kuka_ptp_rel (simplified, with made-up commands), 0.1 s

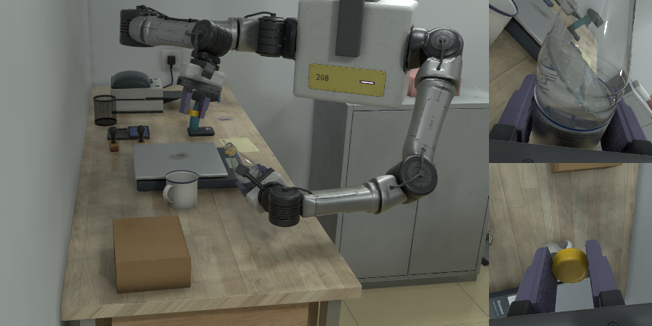R joints 97 60 -90 125 76 -91 -155, 474 -281 296, 33 -12 -93, 59 -75 31, 30. L joints 43 2 -63 67 -52 82 -55, 389 -155 113, -71 -70 0, -57 58 59, 56. Torso joints 433. Base. Camera 1784 320 707, -88 -31 -35, -35 94 3

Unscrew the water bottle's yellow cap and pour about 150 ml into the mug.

R: PTP_REL {A1 -0.08, A2 3.61, A3 0.41, A4 1.17, A5 -0.80, A6 0.77, A7 -2.43}
R: GRIP(23.6)
L: PTP_REL {A1 -0.18, A2 -1.53, A3 -1.58, A4 -0.24, A5 0.05, A6 -0.30, A7 3.09}
L: GRIP(53.9)
